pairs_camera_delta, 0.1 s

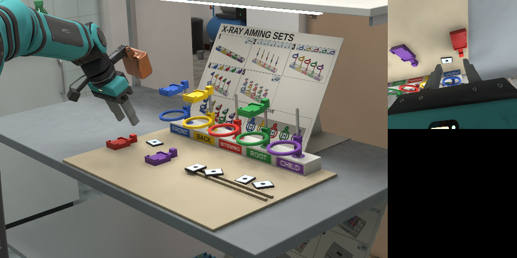R -167 -28 1606, 38 75 54, -66 -20 73, 51. Camera 545, -4 -95 -31

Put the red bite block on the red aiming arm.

position x=-31 y=+31 z=+17 rotation rx=+1.4 ry=-0.2 rz=-1.1
